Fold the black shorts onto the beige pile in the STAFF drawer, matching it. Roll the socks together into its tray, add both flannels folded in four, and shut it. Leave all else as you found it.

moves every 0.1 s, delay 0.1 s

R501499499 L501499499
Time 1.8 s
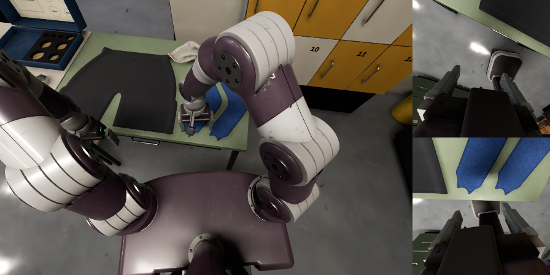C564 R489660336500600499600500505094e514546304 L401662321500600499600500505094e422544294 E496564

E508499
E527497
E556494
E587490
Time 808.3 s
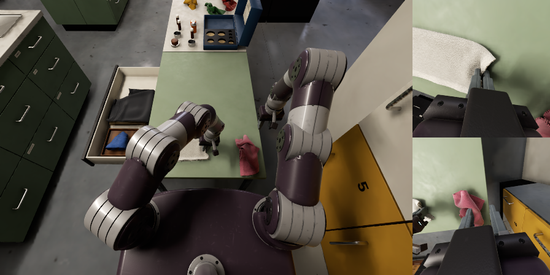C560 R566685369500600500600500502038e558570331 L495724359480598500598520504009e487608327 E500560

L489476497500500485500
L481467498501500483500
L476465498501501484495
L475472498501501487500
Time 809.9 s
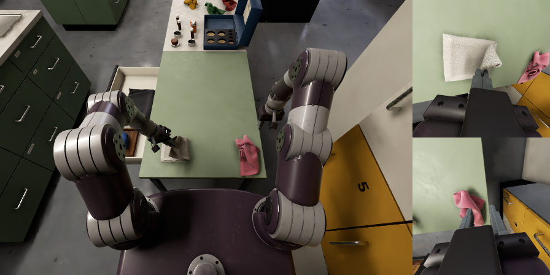C560 R566685369500600500600500502038e559570331 L456707357546589502589454504004e437593324 E500560

L481513498501500494500
L489507498
L497501499500500499500
hold
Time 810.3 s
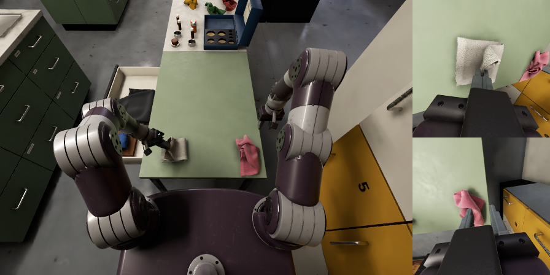C560 R566685369500600500600500502038e559570330 L450712356552586502585448503004e430600324 E500560

L501499499
hold
hold
L493509499501500495500
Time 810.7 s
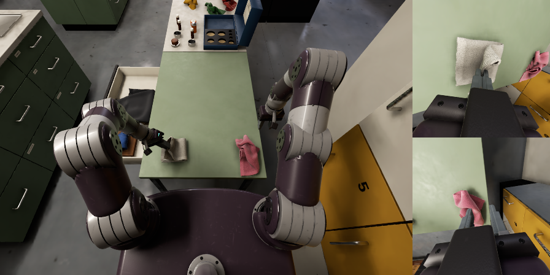C560 R566685369500600500600500502038e559570331 L450712356552586502585448503004e430600324 E500560

L486518499501500491500
L486519499501500489500
L490514499501500490500
L496508498500500494500
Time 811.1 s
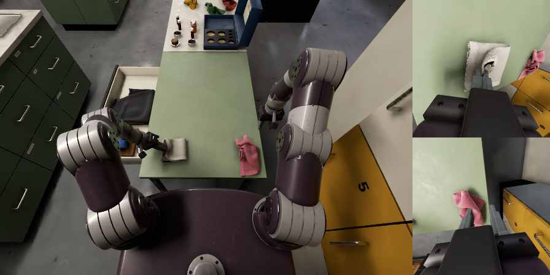C560 R566685369500600500600500502038e559570330 L446719356563578502578437503004e423611324 E500560

hold
hold
hold
L500499500
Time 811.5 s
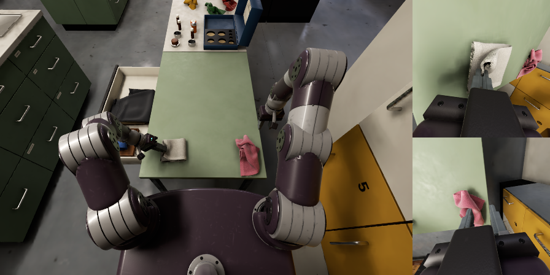C560 R566685369500600500600500502038e559570331 L445720356565576502576435503004e421615324 E500560

L500499500501500499516
L503498499
L504498499500500501509
L500498499500500503500
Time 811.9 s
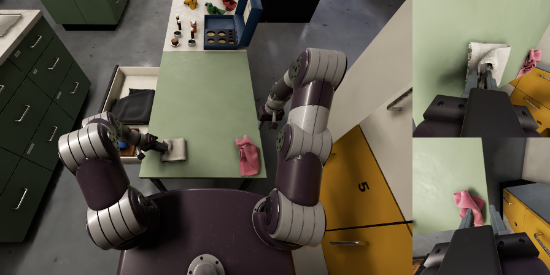C560 R566685369500600500600500502038e559570331 L446720356566575503575434502024e421615324 E500560

L493497498500500506500
L488495498499500510500
L485491498499499512506
L485482498499500514500
